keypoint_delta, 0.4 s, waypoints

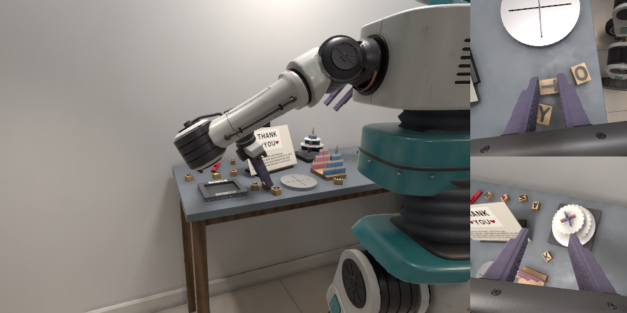R 425 112 1139, -55 80 25, 79 39 47, 60. L 107 345 832, 42 89 16, 35 0 -94, 27. Base. Camera 1174, 0 29 96, 100 1 0

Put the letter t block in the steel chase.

R500500500 L505466499488505510485506495
